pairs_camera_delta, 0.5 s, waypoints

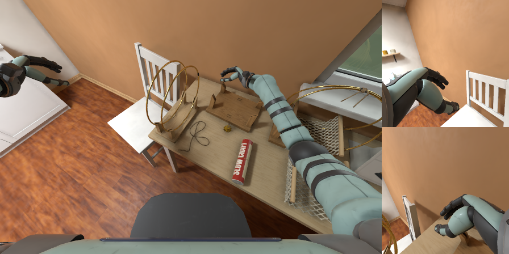R 156 -245 652, -83 6 56, 21 -88 42, 21, tips 12 22 104, 17 56 105, 4 56 106. L -387 -154 397, 36 -6 93, 56 81 -16, 44, tips 12 -11 105, 18 -68 105, 3 -67 106. Base. Head 0 50. Camera 1357, 0 -54 -84

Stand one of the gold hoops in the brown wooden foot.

R: position x=-64 y=-12 z=-59 rotation rx=+6.2 ry=-30.2 rz=-17.9 grip=+1 thumb thumb_x=+0 thumb_y=+0 thumb_z=+0 index index_x=+0 index_y=+0 index_z=+0 middle middle_x=-1 middle_y=+1 middle_z=+0 | L: position x=+0 y=+0 z=+0 grip=+1 thumb thumb_x=+1 thumb_y=+1 thumb_z=+0 index index_x=+0 index_y=+0 index_z=+1 middle middle_x=+0 middle_y=+1 middle_z=+0 | base forward=+0 left=+0 turn_left=+0.0
